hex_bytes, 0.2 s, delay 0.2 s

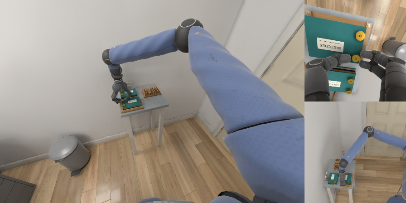R -241 540 642, 0 100 0, -91 0 -42, 23, tips 0 -23 159, 15 22 160, -15 22 160. Base. Camera 588, 0 65 76, 100 0 0

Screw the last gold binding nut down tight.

7FC8048027FC7FC3DCDA0800800800800800800800800800800800800
